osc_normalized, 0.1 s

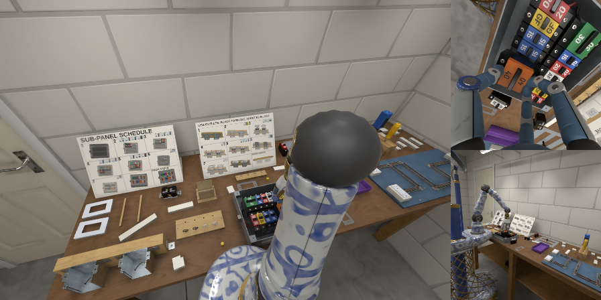R 326 -185 1005, -3 1 -100, 100 -1 -3, 27, tips 0 -49 149, 7 5 146, -5 5 146. Base. Camera 21 130 1624, 72 -18 -67, -25 -97 0

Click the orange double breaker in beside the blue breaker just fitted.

[0.008, 0.015, -0.059, 0.000, 0.000, 0.000, 0.83, 0.000, 0.000, 0.000, 0.000, 0.000, 0.000, 0.000, 0.000, 0.000, 0.000, 0.000, 0.000]
